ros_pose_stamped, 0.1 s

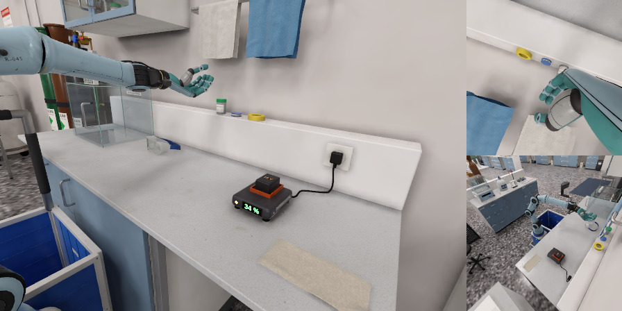R 187 720 377, 30 77 55, -8 60 -80, 30, tips 18 32 148, 25 79 149, 5 80 149, -15 80 145, -33 83 130. Camera 828 45 366, -56 76 -33, 80 60 5
pose: {position: {x: 0.1866, y: 0.7202, z: 0.3771}, orientation: {x: -0.446, y: 0.155, z: -0.035, w: 0.881}}
gripper: {position: 0.0303}
thumb: {thumb_x: 0.0180, thumb_y: 0.0316, thumb_z: 0.1481}
index: {index_x: 0.0251, index_y: 0.0795, index_z: 0.1489}
middle: {middle_x: 0.0046, middle_y: 0.0798, middle_z: 0.1489}
ring: {ring_x: -0.0152, ring_y: 0.0803, ring_z: 0.1448}
little: {little_x: -0.0327, little_y: 0.0829, little_z: 0.1302}

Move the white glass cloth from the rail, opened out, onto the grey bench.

pose: {position: {x: 0.1521, y: 0.7516, z: 0.3968}, orientation: {x: -0.378, y: 0.075, z: -0.020, w: 0.922}}
gripper: {position: 0.0307}
thumb: {thumb_x: 0.0181, thumb_y: 0.0313, thumb_z: 0.1482}
index: {index_x: 0.0250, index_y: 0.0800, index_z: 0.1487}
middle: {middle_x: 0.0046, middle_y: 0.0803, middle_z: 0.1488}
little: {little_x: -0.0322, little_y: 0.0831, little_z: 0.1301}
